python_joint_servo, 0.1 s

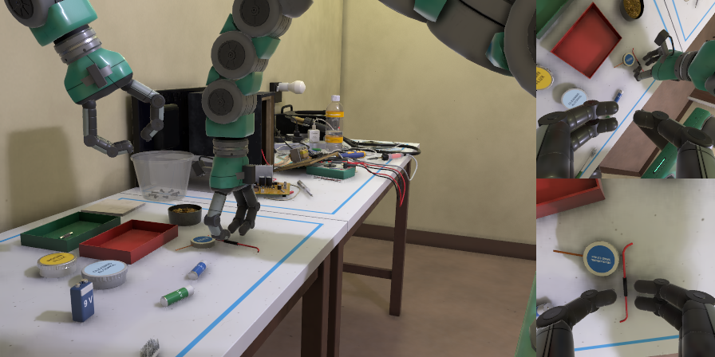R joints -15 16 2 22 -4 15 104, 633 -80 14, -1 0 -100, 2 -100 0, 20, tips 0 -19 129, 12 18 130, -12 18 131. L joints -16 20 10 7 11 36 52, 686 80 193, -30 -36 -88, -57 -68 47, 17, tips 0 18 130, 12 -16 130, -12 -17 131. Camera 129 633 312, 50 -84 -22, -86 -52 1
right.servo_j([-0.262, 0.274, 0.041, 0.384, -0.075, 0.263, 1.808])
right.gripper.move(0.020)
right.move_thumb(0.000, -0.019, 0.129)
right.move_index(0.012, 0.018, 0.130)
right.move_middle(-0.012, 0.018, 0.131)
left.servo_j([-0.271, 0.341, 0.178, 0.126, 0.196, 0.636, 0.902])
left.gripper.move(0.017)
left.move_thumb(0.000, 0.018, 0.130)
left.move_index(0.012, -0.016, 0.130)
left.move_middle(-0.012, -0.017, 0.131)

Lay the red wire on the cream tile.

right.servo_j([-0.262, 0.279, 0.040, 0.386, -0.073, 0.254, 1.808])
right.move_middle(-0.012, 0.018, 0.130)
left.move_thumb(0.000, 0.019, 0.130)
left.move_index(0.012, -0.017, 0.130)
